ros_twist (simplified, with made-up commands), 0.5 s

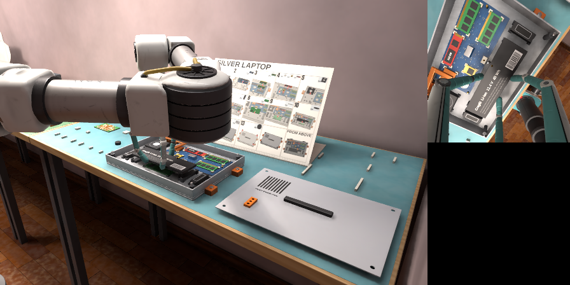R 443 -254 42, 0 0 -100, -100 5 0, 67, tips 0 -46 199, 31 19 199, -31 19 199. Base. Camera -113 -816 418, 76 52 -39, 56 -83 -1

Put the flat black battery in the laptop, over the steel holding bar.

twist: {linear: {x: 0.000, y: 0.001, z: -0.028}, angular: {x: 0.00, y: 0.00, z: 0.00}}
gripper: {position: 0.051}
thumb: {thumb_x: 0.000, thumb_y: 0.000, thumb_z: 0.000}
index: {index_x: 0.000, index_y: 0.000, index_z: 0.000}
middle: {middle_x: 0.000, middle_y: 0.000, middle_z: 0.000}
cmd_vel: {linear: {x: 0.000, y: 0.000}, angular: {z: 0.000}}
